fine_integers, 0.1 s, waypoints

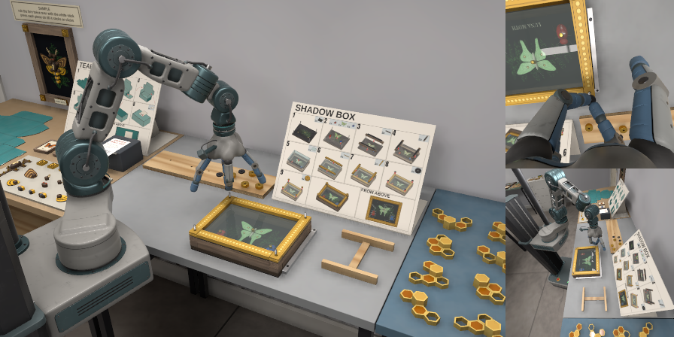R 496 2 107, 0 0 -100, 60 80 0, 2, tips 0 -10 156, 97 0 156, 0 11 156, -97 0 156. Base. Camera -344 -940 846, 62 62 -48, 69 -72 -4
49599,185,10674,9918,29779,61,243,0,-999,15643,9723,0,15600,0,1143,15629,-9747,0,15607,0,0,0

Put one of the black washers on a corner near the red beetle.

49643,122,10309,9948,29782,-19,0,0,-212,15228,9682,0,15619,0,-177,14889,-9734,0,15616,-1,0,1
